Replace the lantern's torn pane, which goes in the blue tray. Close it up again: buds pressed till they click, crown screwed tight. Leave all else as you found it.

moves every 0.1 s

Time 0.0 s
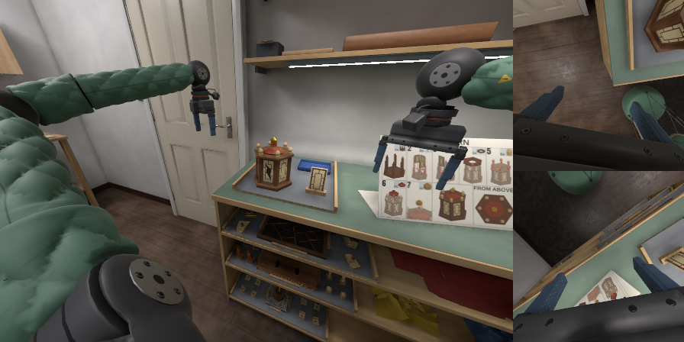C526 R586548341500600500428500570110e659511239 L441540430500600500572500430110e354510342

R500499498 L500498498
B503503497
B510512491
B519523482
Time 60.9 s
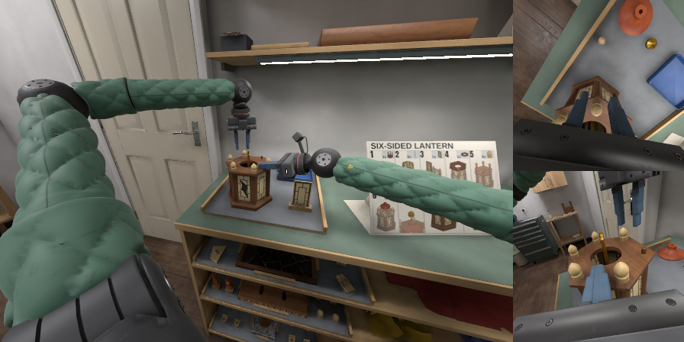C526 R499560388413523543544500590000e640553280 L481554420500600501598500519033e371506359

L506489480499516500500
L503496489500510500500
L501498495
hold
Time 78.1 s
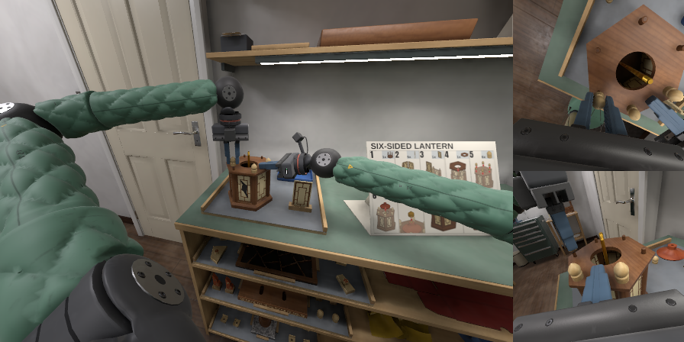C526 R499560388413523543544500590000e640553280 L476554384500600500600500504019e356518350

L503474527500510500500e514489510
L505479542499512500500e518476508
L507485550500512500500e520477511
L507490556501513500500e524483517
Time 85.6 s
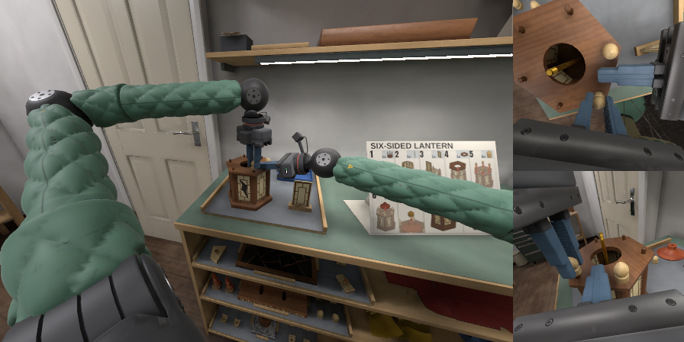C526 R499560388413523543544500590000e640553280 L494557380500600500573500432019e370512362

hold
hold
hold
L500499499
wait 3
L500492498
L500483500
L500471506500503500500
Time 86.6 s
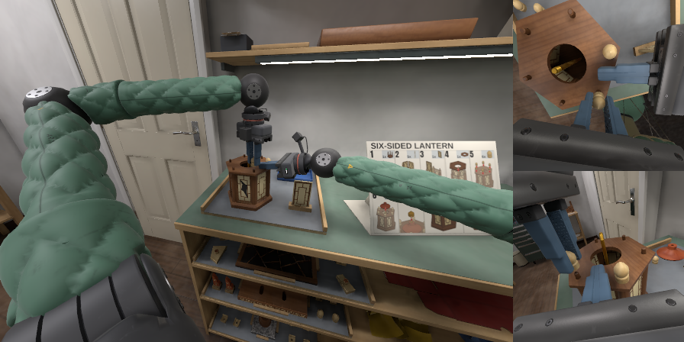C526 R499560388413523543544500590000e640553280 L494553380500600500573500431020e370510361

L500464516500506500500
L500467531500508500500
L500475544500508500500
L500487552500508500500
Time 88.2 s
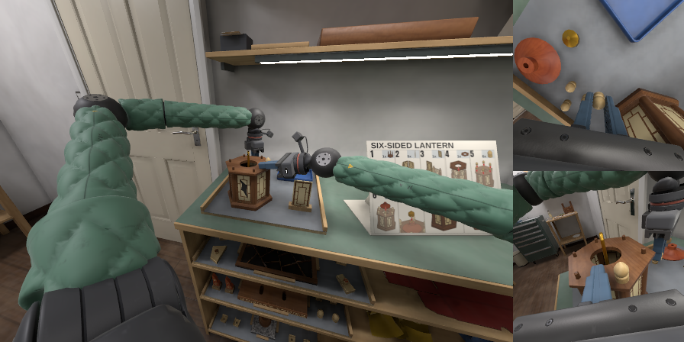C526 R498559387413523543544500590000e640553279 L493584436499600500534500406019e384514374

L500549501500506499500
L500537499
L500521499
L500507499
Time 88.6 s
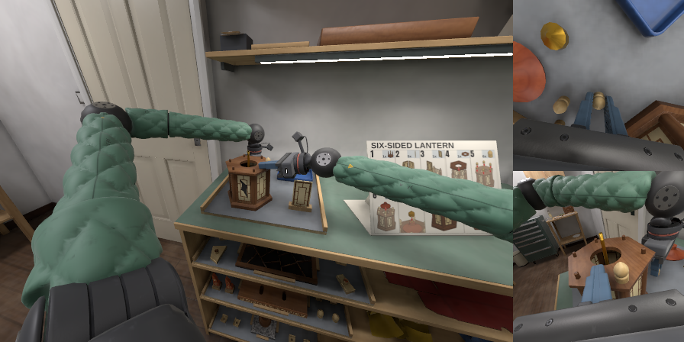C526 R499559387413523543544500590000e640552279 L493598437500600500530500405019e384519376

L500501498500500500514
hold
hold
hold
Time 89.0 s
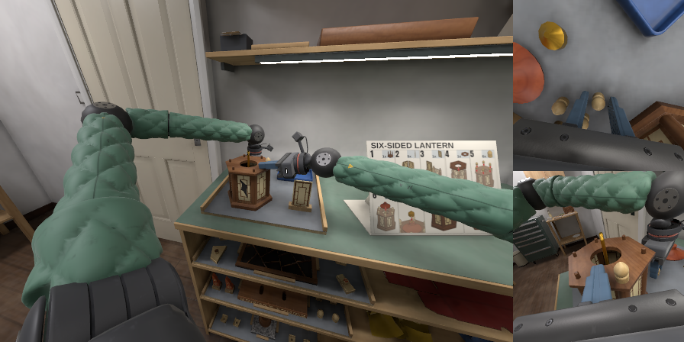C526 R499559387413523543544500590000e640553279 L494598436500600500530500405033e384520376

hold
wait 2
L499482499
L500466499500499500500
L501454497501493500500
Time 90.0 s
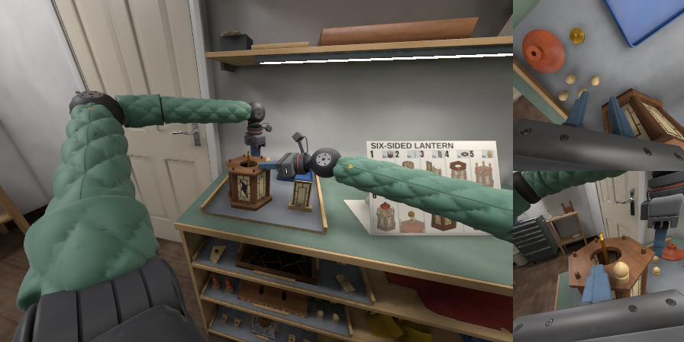C526 R499560387413523543544500590000e640553279 L494573434500600500550500414033e383511372

L506458479500482500500e506478493
L507461474500482500500e505478492
L508465469500482501500e505478492
L510469462500481500500
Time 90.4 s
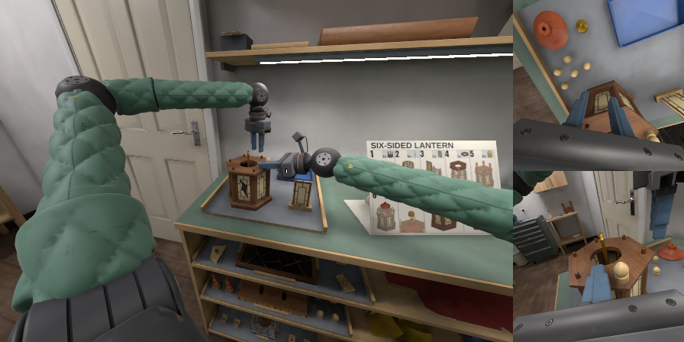C526 R499559387413523543544500590000e640553279 L497557424500600501571500430033e383503368

L512474457500481500500
L512478455499482500500
L513482454499482500500
L512488457499481500500
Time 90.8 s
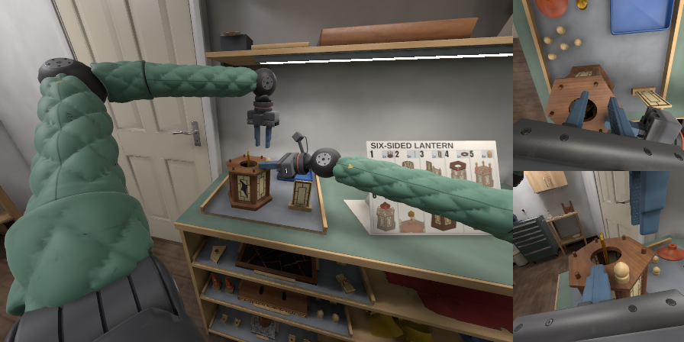C526 R498559388413523543544500590000e640553280 L502548406500600500587500451033e384494363

L511496461500481500500
L508506471500483500500
L505514481499486500500
L502511490499491500500
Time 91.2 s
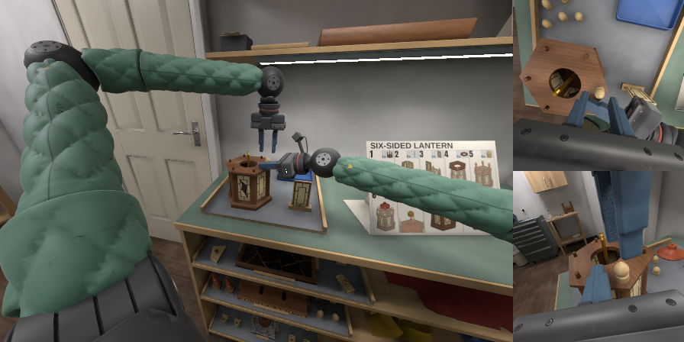C526 R498560388413523543544500590000e640553280 L506550394499600500597501474033e385488360

hold
hold
hold
L501506499500500499500
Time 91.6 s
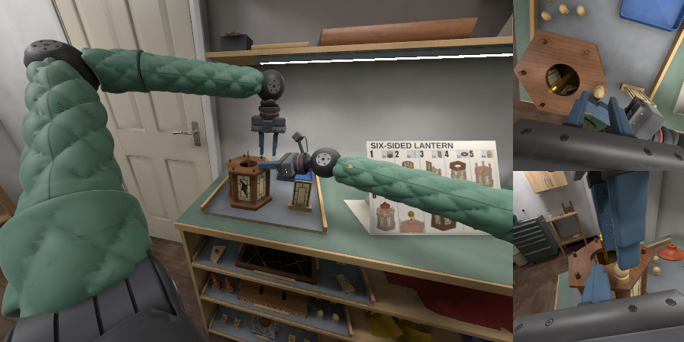C526 R498560388413523543544500590000e640553280 L506551393499600500597500478033e385488359

L501514499
L500517499
L500516499
L500512498
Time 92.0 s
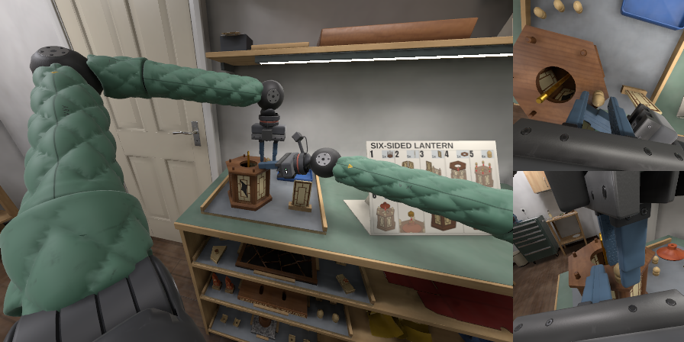C526 R498559388413523543544500590000e640553280 L506558393500600500597500478033e385490361

L500507499501500499500
hold
hold
hold
L500499498500500500467
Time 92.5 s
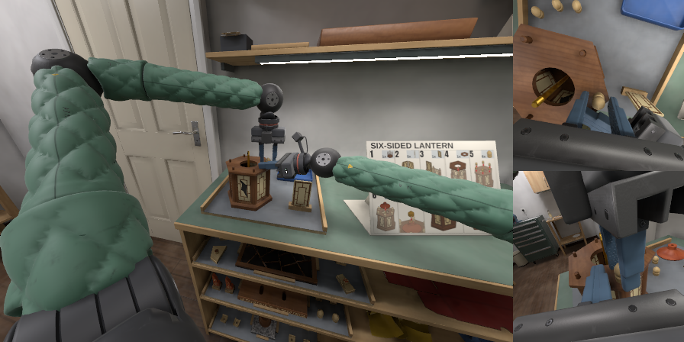C526 R498560388413523543544500590000e640553280 L506560393501600500597499478033e384491362

hold
hold
hold
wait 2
L500495499
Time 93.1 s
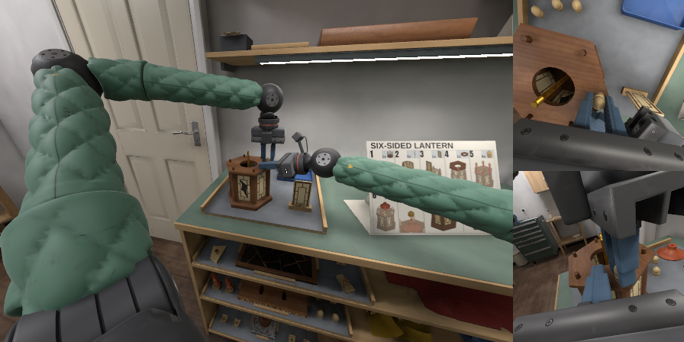C526 R498559388413523543544500590000e640553280 L506560393501600500597499478019e384491362

L500492499
L500490499
L500492499
hold
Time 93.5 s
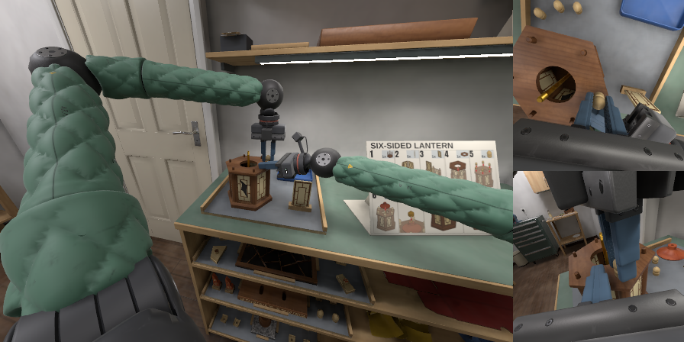C526 R498560388413523543544500590000e640553280 L506557393501600500597499478019e384490361

L500497499
hold
hold
L500492498
L500485501
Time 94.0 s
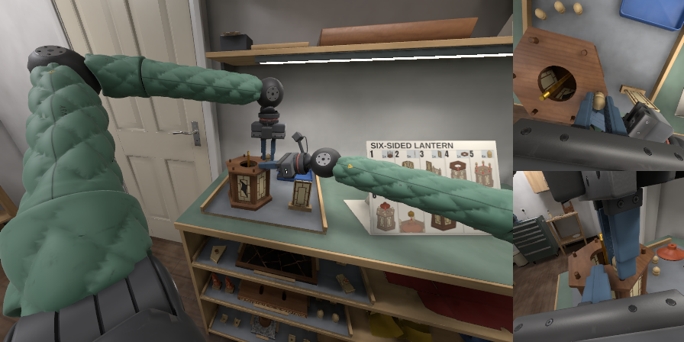C526 R498559388413523543544500590000e640553280 L506555393501600500597499478019e384490361

L499480512500494500500
L499481525500488500500
L499490538500485501500
L498501547500485501500
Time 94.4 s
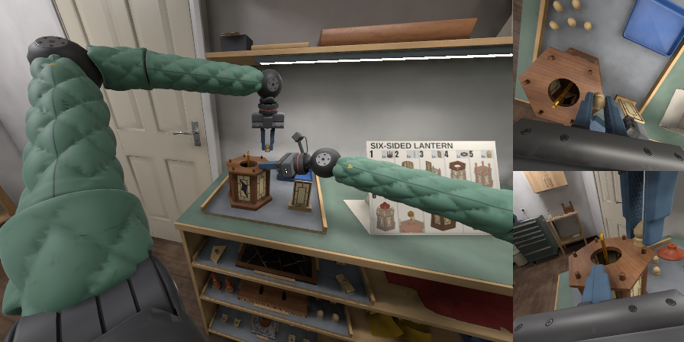C526 R498560388413523543544500590000e640553280 L506550406500600500600500494019e387486360

L498511550500485500500
L498518548501484500500
L498527541501484500500
L499535534501483500500
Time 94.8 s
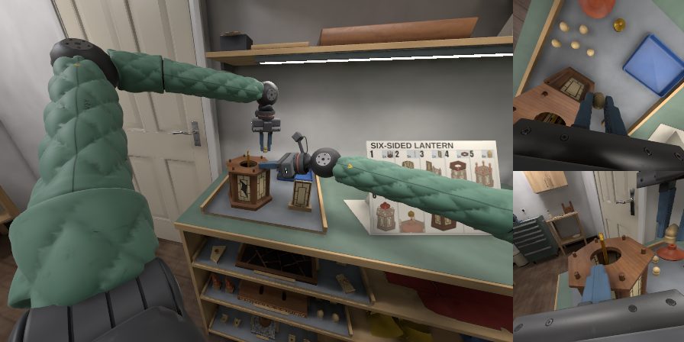C526 R498559388413523543544500590000e640553280 L505559425500600499599500517019e394486364

L499542526501483500500
L499548519501483500500
L499550513501484500500
L500551508500485500500
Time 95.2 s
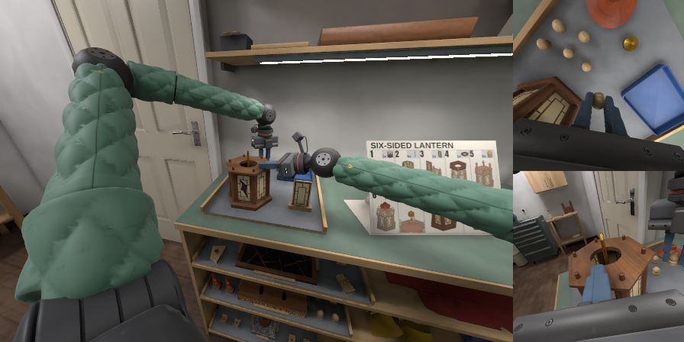C526 R498559387413523543544500590000e640553280 L505580433500600500592500540019e399489370

L500550504500486500500
L500545501500488500500
L500533500501492499500
L499519499
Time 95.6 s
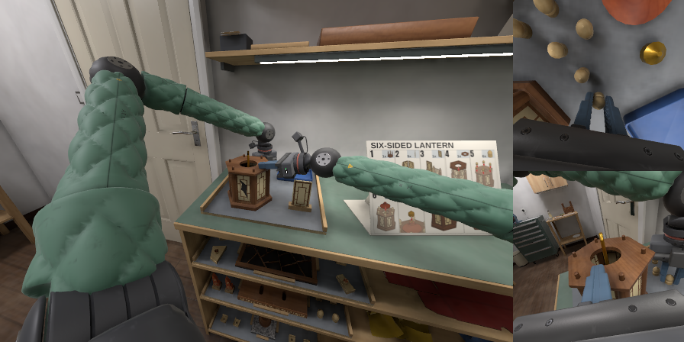C526 R498559387413523543544500590000e640552279 L505597434500600500585500553019e403493374

L499508498
L500501498500500500514
hold
hold
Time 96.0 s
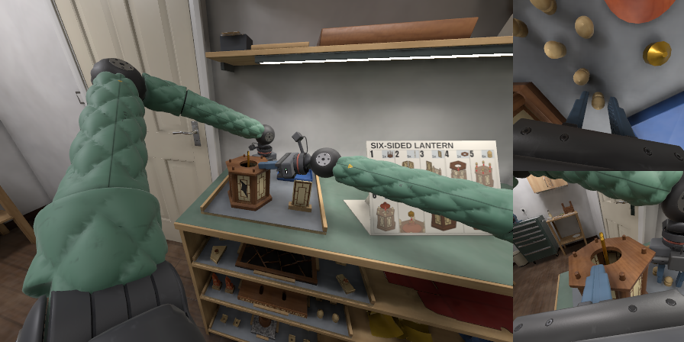C526 R498559387413523543544500590000e640552280 L505598434500600500585500553033e403493375

hold
hold
hold
R499502499 L499483499
R500496499 L500467499
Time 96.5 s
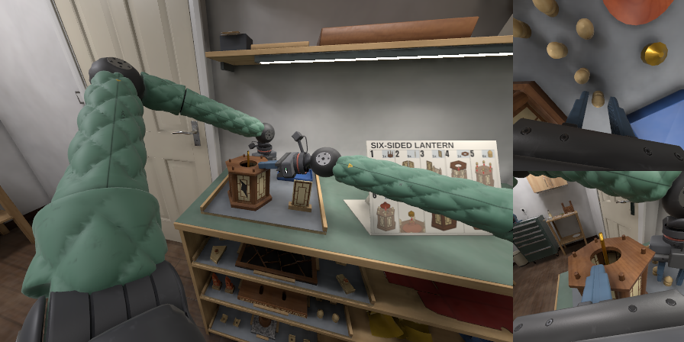C526 R498559387413524543544500590000e640552279 L504594434500600500585500553033e403493374

R505490496 L500454498500503500500
R512484491 L500451497500505500500
R524482485 L500445498500506500500
R532484480500500500540 L500445497500506501529
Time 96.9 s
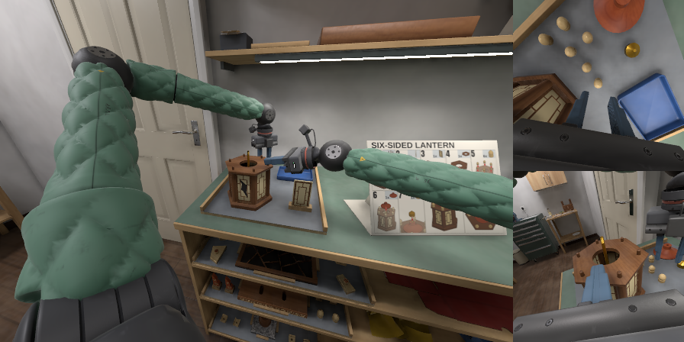C526 R505554383413526543544500590000e643548275 L505574433500600500588500547033e399488369

R539487477500500500540 L500447491500506501500
R541490474500500500540 L499452483500507500500
R541493470500499500540 L496462469500507500500
R541496468500499500540 L494472457500506500500
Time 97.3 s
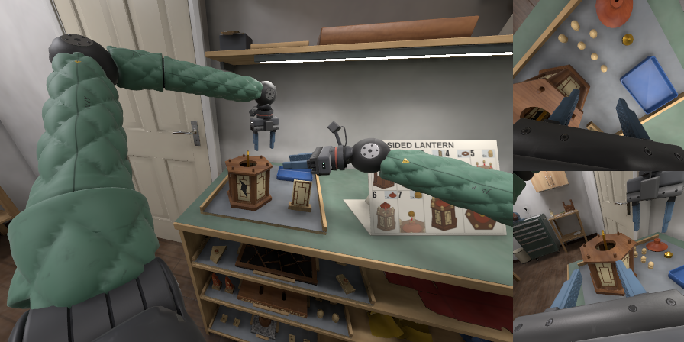C526 R522551373413526542544500590068e655551261 L504556424500600500592500538062e394484363

R541497468500500500540e525518461 L495478450500506500500
R543498467500500500532e524517459 L495479448500506501500e487494486
R543497466 L496480452500506501500e490493488
R543497466 L497482460499505500500e492494491
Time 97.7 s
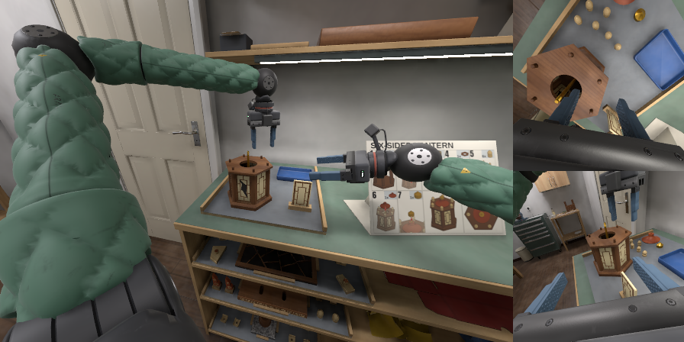C526 R540550360413526543544500590110e665556243 L502548405500600501595500530062e386482356

R543499467 L498491475499503500500e498499497
R542498468
R539498471
R534498474
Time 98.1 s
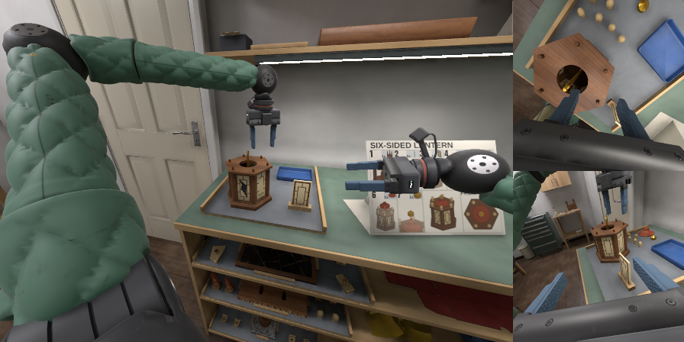C526 R557549348413526543544500590110e673563225 L502547402500600500596500529062e384482354

R520498483 L499498498
R506498493
R499498498
hold
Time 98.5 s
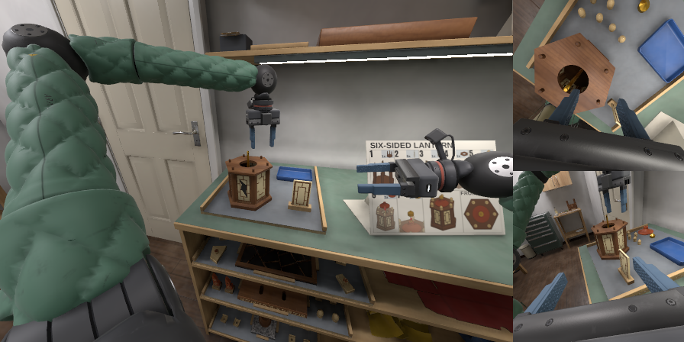C526 R560549345413526542544500590110e674565219 L501547402500600500596500529062e384482354

hold
hold
hold
L500497498
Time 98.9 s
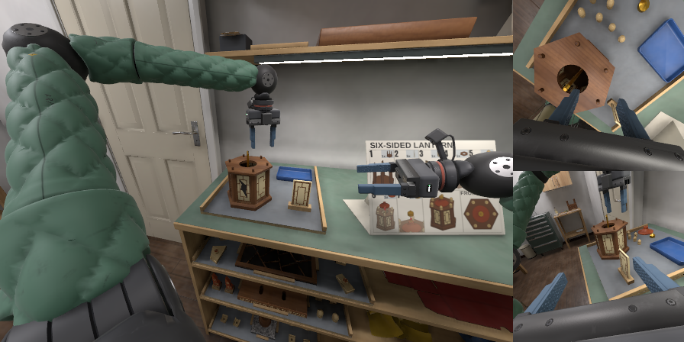C526 R560549345413526542544500590110e674565219 L501547402500600500596500529062e384482354

hold
L500498498
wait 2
L500509498
L500519498
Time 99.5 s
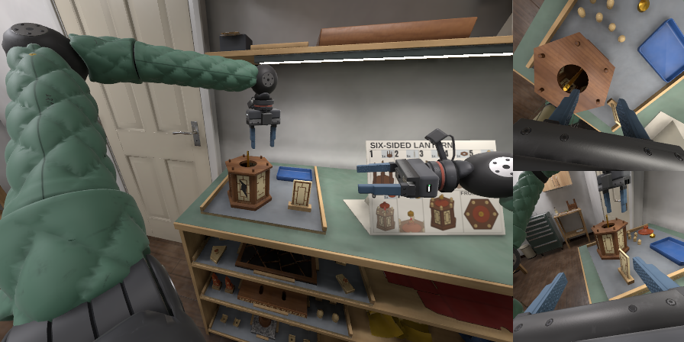C526 R560549345413526542544500590110e674565219 L502548401500600500596500529062e384482355

R500499499 L500525499
L500524499
L500524498
L500521499
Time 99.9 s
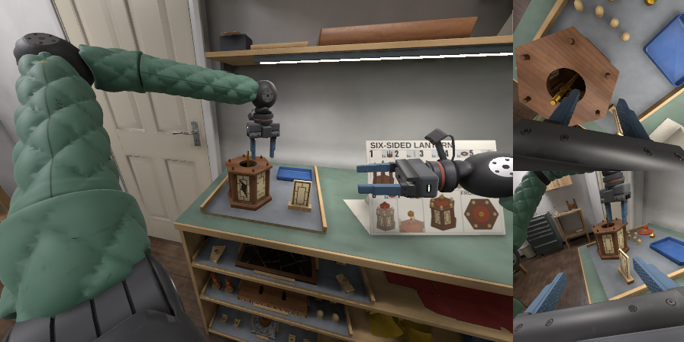C526 R560549345413526542544500590110e674565219 L502559401500600500596500529062e384486357

L500515499
L500508498
L499503498
hold
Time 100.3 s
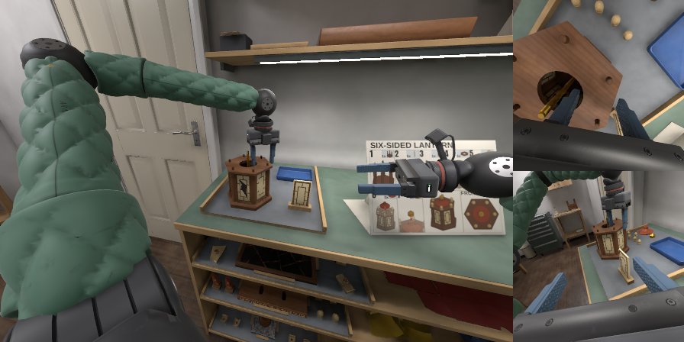C526 R560549345413526542544500590110e674565219 L502564401500600500596500529062e384487359

hold
L500498499500499500460
L500498499500499500460
L500498498500500500460
L500498498
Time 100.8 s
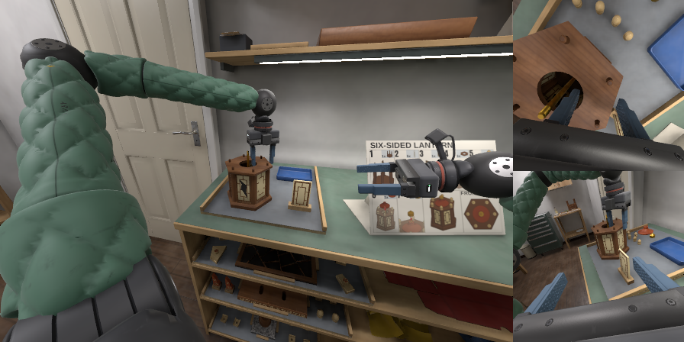C526 R560549345413526542544500590110e674565219 L502564401500600500596500529062e384487359

hold
hold
L500498499501500500460
L500498499501500500490
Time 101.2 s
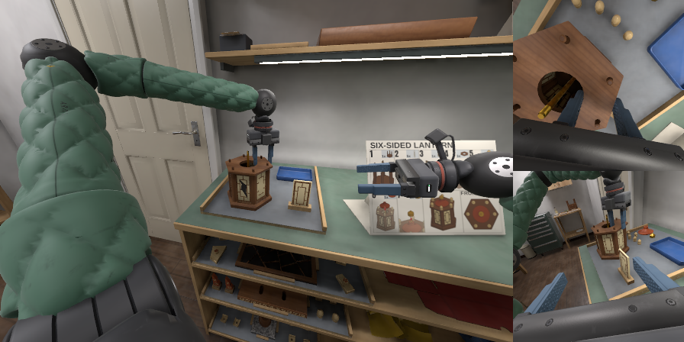C526 R560549345413526542544500590110e674565219 L502564401500600500596500529048e384487359

L499498499500500500490
L499499499500500500490
hold
L500498498
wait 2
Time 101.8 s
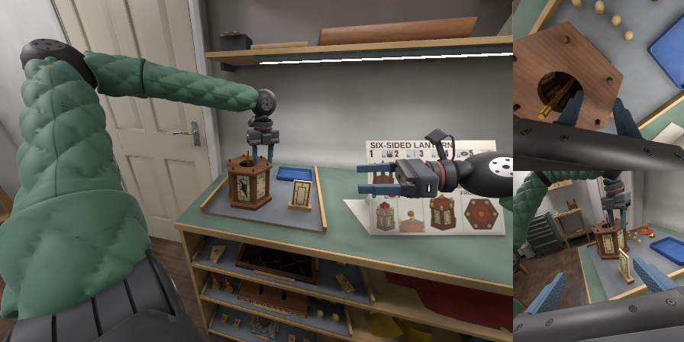C526 R560549345413526542544500590110e674565219 L502564401500600500596500529048e384487359

hold
hold
hold
L499498499
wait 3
L500492499
L500486499
L500482499
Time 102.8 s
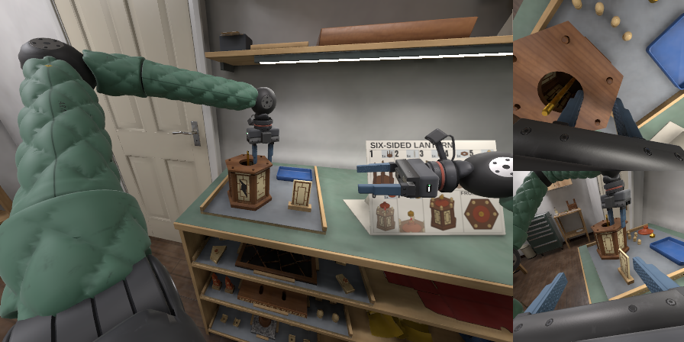C526 R560549345413526542544500590110e674565219 L501561402500600500596500529048e384487358

L499483498
L499488498
hold
L500498499
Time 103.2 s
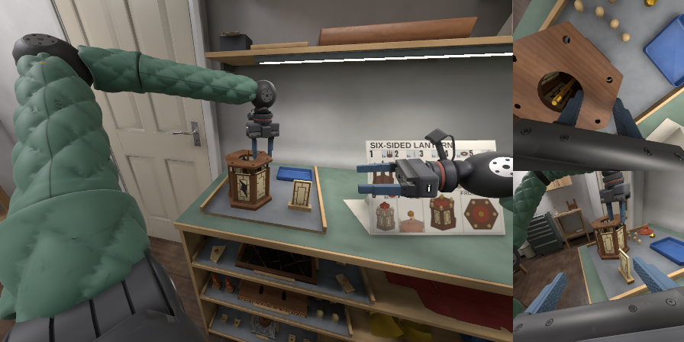C526 R560549345413526542544500590110e674565219 L501557402500600500596500529048e383486357

L500498499
L500495499
L500481498
L502466499
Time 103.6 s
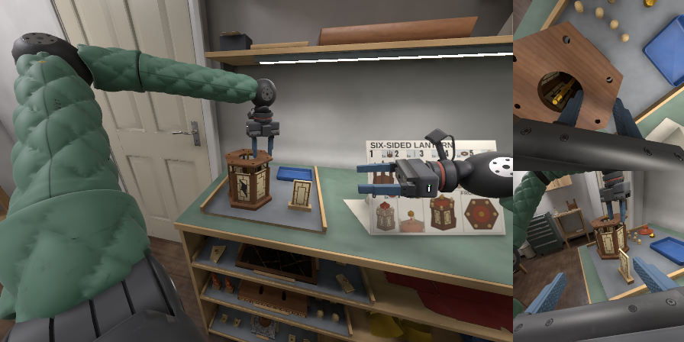C526 R560549345413526542544500590110e674565219 L501555402500600500596500529048e384485356

L514462500
L527467502
L541481505
L550492508
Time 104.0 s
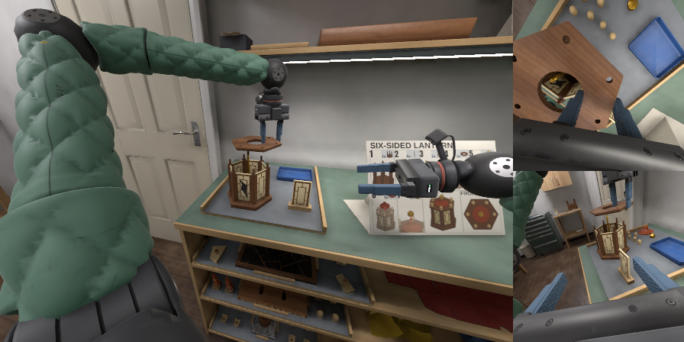C526 R561549345413526542544500590110e674565219 L511542403500600500596500529048e394475356

L553499508
L553501507
L553503507e555500526
L550506506e548516534
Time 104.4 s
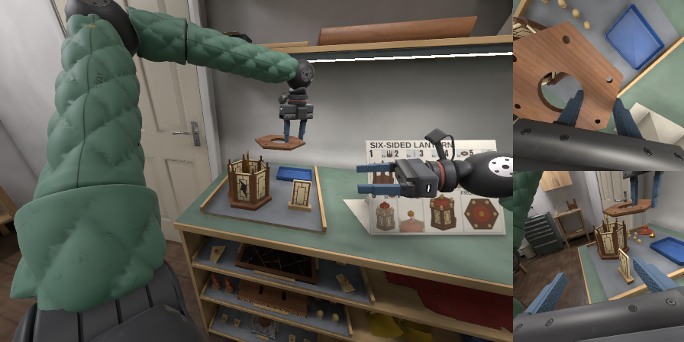C526 R560549345413526542544500590110e674565219 L533543407499600500596501529048e416469363

L542520506e542523535
L531534504e536518526
L518545502
L506549499
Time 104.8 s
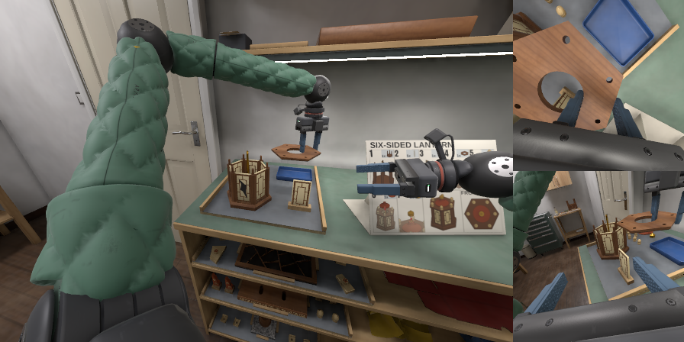C526 R560549345413526542544500590110e674565219 L547557409500600500596500529048e428476372

L499551498
L498552498
L499552499
L500551498
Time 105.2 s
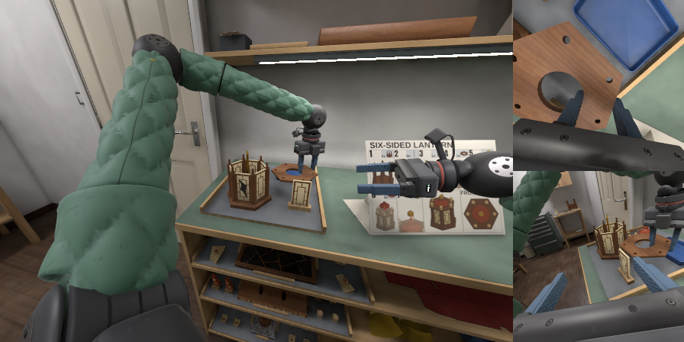C526 R560549345413526542544500590110e674565219 L547579409500600500596500529048e431482378

L500547499
L499541498
L499529498
L499517498
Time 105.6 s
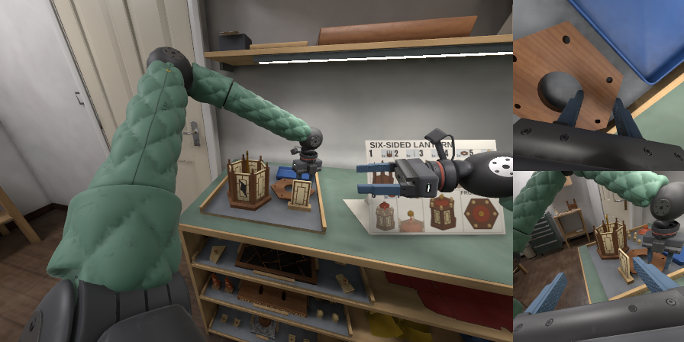C526 R560549345413526542544500590110e674565219 L547597409500600500596500529048e435487382

L500506499
L500501499500500500514
hold
hold
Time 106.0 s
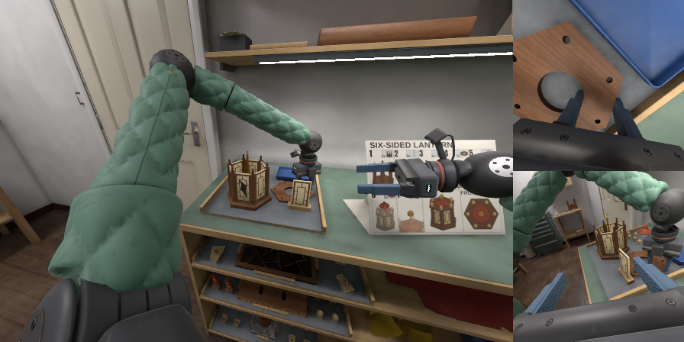C526 R560549345413526542544500590110e674565219 L547599409500600500596500529049e436487383

hold
hold
hold
L500489499
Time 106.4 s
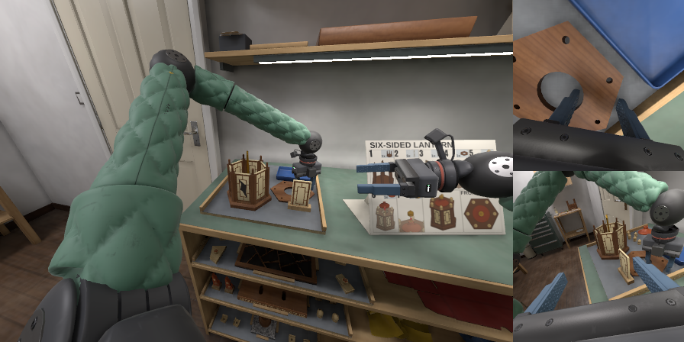C526 R560549345413526542544500590110e674565219 L547599409500600500596500529062e436487383

L499478498500501500500
L498469498500508500500
L496465497500515500500
L492466496500519500500
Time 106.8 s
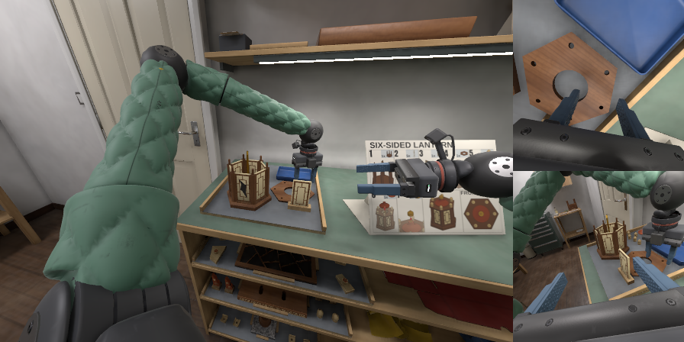C526 R560549345413526542544500590110e674565219 L546587409500600500599500515062e432486381

L489467494500520500460
L486471493500519501460
L485471492500519500460
L482473490500519500467e480508499
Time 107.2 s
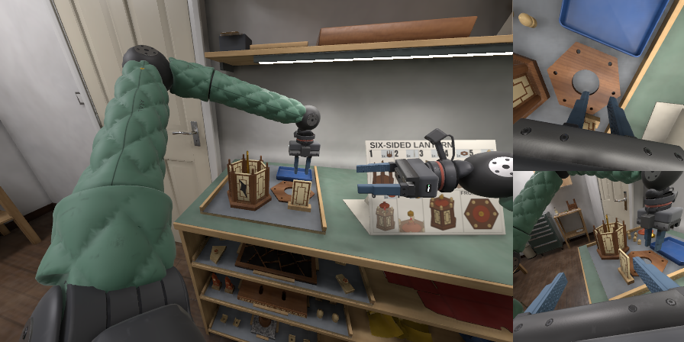C526 R560549345413526542544500590110e674565219 L540575406500600500599500487023e422486378

L479475490500519500500e479509499
L478476490500519501500e480509499
L477476489501519501500
L475478487500519500500
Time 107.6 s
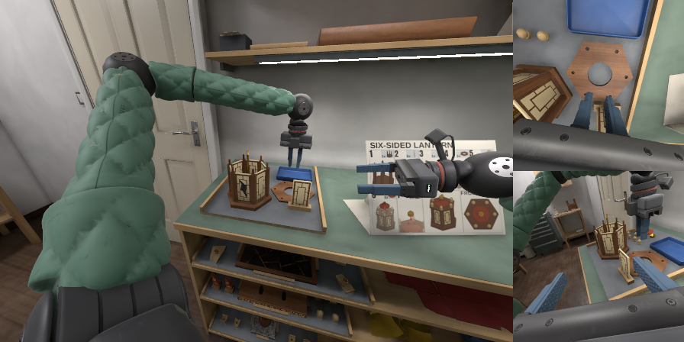C526 R560549345413526542544500590110e674565219 L531566402500600501592500460020e410490376

L473478487500519500500
L472479487500520500500
L471480487500520501500
L471482486500519501500
